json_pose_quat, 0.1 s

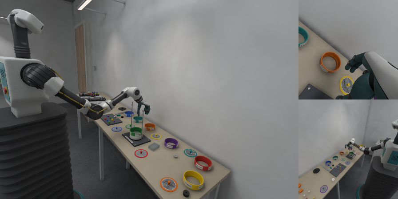R 644 -329 183, 1 -1 -100, 98 -22 1, 63, tips 15 4 125, 24 81 125, 6 83 125, -10 40 66, -22 39 60. Base. Camera -223 -1033 609, 77 58 -26, 61 -79 7
{"arm": {"position": [0.644, -0.329, 0.183], "rotation": [0.008, 0.780, 0.625, -0.001], "gripper": 0.063, "thumb": [0.015, 0.004, 0.125], "index": [0.024, 0.081, 0.125], "middle": [0.006, 0.083, 0.125], "ring": [-0.010, 0.040, 0.066], "little": [-0.022, 0.039, 0.060]}, "base": [0.000, 0.000, 0.000]}

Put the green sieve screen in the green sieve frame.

{"arm": {"position": [0.676, -0.288, 0.200], "rotation": [0.008, 0.780, 0.625, -0.002], "gripper": 0.043, "thumb": [0.015, 0.014, 0.124], "index": [0.024, 0.070, 0.125], "middle": [0.006, 0.071, 0.125], "little": [-0.021, 0.039, 0.060]}}
